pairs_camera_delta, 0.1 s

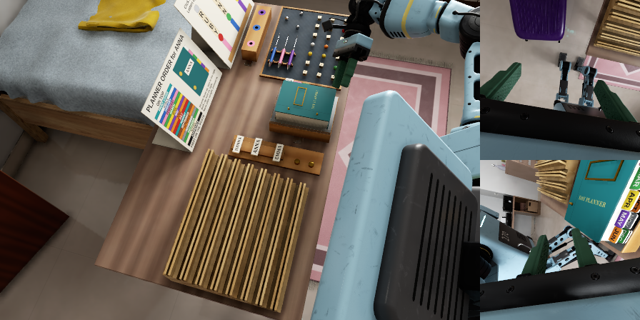R 272 -208 1065, -30 95 3, -27 -11 96, 36. L 22 345 553, 9 44 89, 28 -87 40, 110. Base. Camera 1036, -9 -44 -89

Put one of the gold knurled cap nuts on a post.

R: position x=-22 y=+47 z=-27 rotation rx=+10.8 ry=-11.0 rz=-8.5 | L: position x=+0 y=+0 z=+0 rotation rx=+0.1 ry=+0.0 rz=+0.0 | base forward=+0 left=+0 turn_left=+0.0
